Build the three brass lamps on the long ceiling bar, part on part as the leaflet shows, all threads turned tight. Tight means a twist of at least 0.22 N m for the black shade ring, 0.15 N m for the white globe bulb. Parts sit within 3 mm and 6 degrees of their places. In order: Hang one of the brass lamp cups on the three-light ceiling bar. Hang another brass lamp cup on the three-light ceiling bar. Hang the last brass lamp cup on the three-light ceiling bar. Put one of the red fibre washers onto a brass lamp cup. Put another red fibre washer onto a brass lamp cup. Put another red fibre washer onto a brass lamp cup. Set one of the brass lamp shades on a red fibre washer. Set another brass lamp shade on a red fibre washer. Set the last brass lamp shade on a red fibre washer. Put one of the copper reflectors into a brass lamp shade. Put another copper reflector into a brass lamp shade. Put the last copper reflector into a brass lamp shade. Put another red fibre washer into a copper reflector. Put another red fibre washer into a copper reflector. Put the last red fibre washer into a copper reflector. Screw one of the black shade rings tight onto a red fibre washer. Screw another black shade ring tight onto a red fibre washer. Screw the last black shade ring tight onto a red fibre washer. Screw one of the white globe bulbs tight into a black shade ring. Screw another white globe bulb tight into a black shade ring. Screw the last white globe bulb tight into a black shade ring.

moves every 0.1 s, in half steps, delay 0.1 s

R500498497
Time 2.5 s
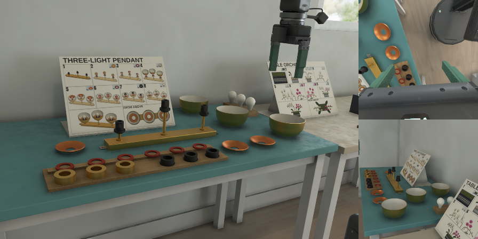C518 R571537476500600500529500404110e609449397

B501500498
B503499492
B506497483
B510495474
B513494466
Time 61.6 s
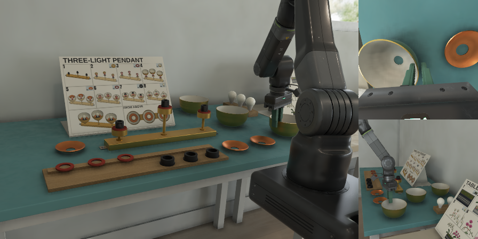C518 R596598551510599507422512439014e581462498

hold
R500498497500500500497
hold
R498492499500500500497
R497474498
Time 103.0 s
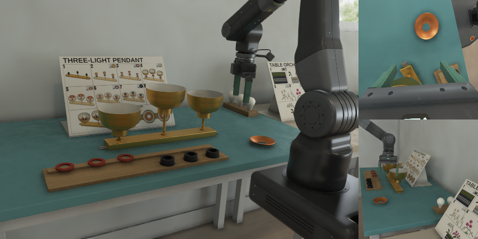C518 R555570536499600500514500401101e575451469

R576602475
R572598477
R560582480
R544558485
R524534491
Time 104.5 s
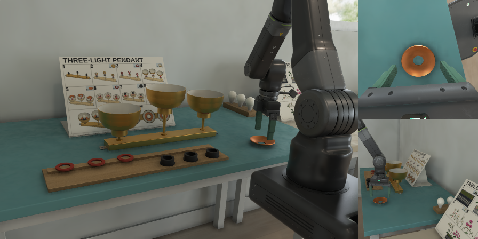C518 R578600530500600500514500401101e574458489

R500514497
R500528497
R500532500
R501524498500500500497
R501514498
R500504497
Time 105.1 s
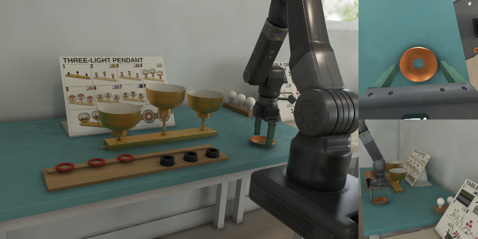C518 R578606530500600500514500401101e572461495

hold
R500498500500500500497
hold
R501498498502500501497
R500498497
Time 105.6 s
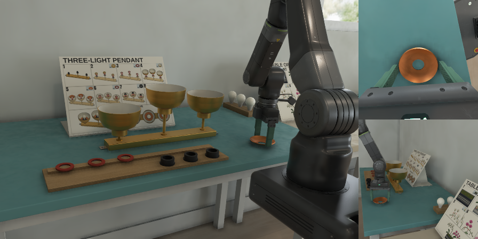C518 R578606530500600499514499401095e572462496

R500498497500500500497
hold
R501500498500500500497
hold
R500496500
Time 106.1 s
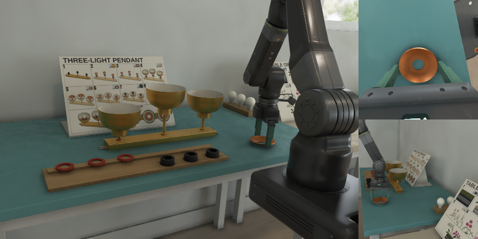C518 R578606529500600500514500401090e572462496

R498478499
R494454498
R480424497
R461400498
R441388498
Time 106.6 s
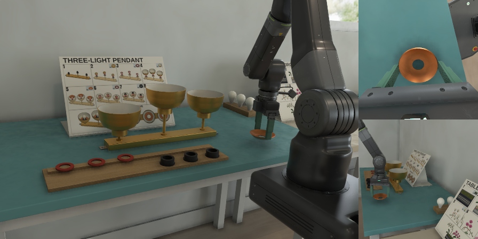C518 R576597529500600500514500401090e574457486

R428388496
R420390497
R414396498
R398414499
R382434497
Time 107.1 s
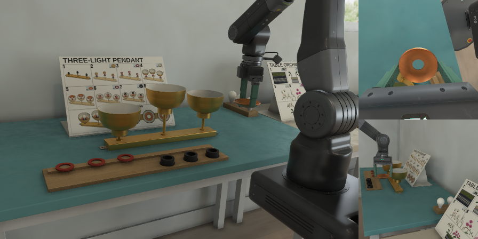C518 R560571529500600500514500401090e578449462

R372452497
R370464497
R366470499
R364474498
R362484497
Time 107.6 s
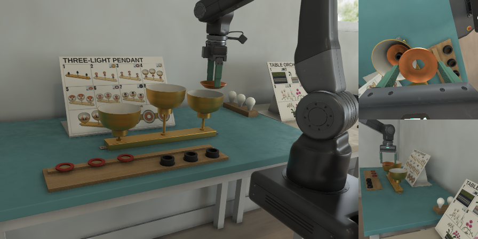C518 R528556527500600500514500401090e570450462

R365496496
R380510497
R401522498
R437544500
R467560500
